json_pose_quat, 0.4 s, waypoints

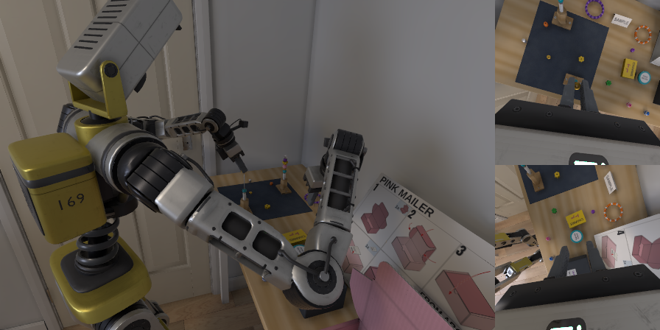R 444 -296 224, 22 36 -91, 86 -52 0, 34. L 483 41 183, 43 -17 -89, -37 -93 0, 12. Base. Camera -157 -646 648, 63 65 -44, 72 -69 0
{"right": {"position": [0.444, -0.296, 0.224], "rotation": [0.104, -0.850, -0.480, -0.189], "gripper": 0.034}, "left": {"position": [0.483, 0.041, 0.183], "rotation": [0.044, 0.954, -0.182, 0.235], "gripper": 0.012}, "base": [0.000, 0.000, 0.000]}

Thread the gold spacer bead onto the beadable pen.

{"left": {"position": [0.489, 0.039, 0.165], "rotation": [0.044, 0.953, -0.182, 0.236], "gripper": 0.000}}
